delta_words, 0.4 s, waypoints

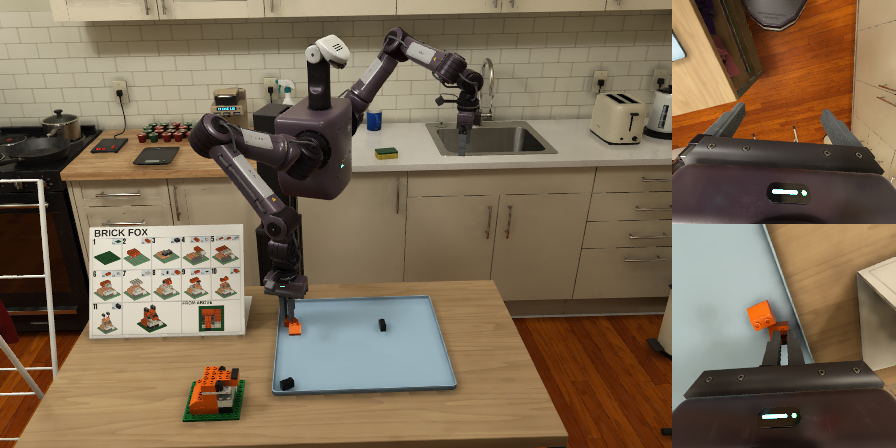R -149 957 1372, 0 100 0, -97 0 26, 8. L 401 639 1837, 0 100 0, 30 0 95, 110. Base. Camera 993, -1 44 90, 100 2 0

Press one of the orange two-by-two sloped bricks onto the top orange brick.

R left 1 up 28 near 2 ccw 2 close 8 L right 0 B500500500
